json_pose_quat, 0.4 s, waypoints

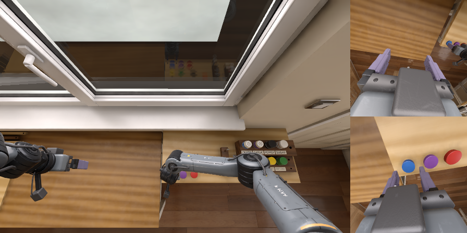R 223 24 62, 0 0 -100, 0 -100 0, 57. L 254 388 386, 0 0 -100, 0 -100 0, 94. Base. Head 0 69. Camera 216 0 987, 36 0 -93, 0 -100 0
{"right": {"position": [0.223, 0.024, 0.062], "rotation": [0.000, -1.000, -0.002, 0.001], "gripper": 0.057}, "left": {"position": [0.254, 0.388, 0.386], "rotation": [0.000, 1.000, 0.000, 0.000], "gripper": 0.094}, "base": [0.000, 0.000, 0.000], "head": [0.002, 1.200]}

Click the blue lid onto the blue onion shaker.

{"right": {"position": [0.223, 0.025, 0.024], "rotation": [-0.003, -1.000, -0.002, -0.004]}}
